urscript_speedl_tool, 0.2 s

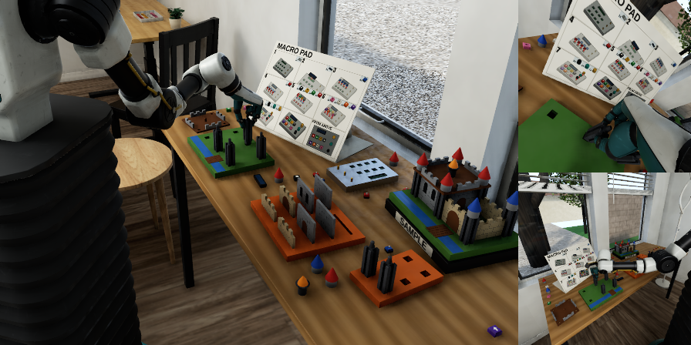R -33 634 1406, -1 100 0, 90 1 44, 7, tips 17 31 124, 16 61 125, 7 45 63, -10 43 56, -22 42 51. Base. Camera 728, 0 50 87, 100 0 0

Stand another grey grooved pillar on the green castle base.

speedl(in_tool([0.003, -0.002, 0.023, 0.00, 0.00, 0.00]), a=5)
rq_move(255)
set_thumb([0.000, 0.000, 0.000])
set_index([0.000, 0.000, 0.000])
set_middle([0.000, 0.000, 0.000])
set_ring([0.000, 0.000, 0.000])
set_little([0.000, 0.000, 0.000])
set_base([0.000, 0.000, 0.00])
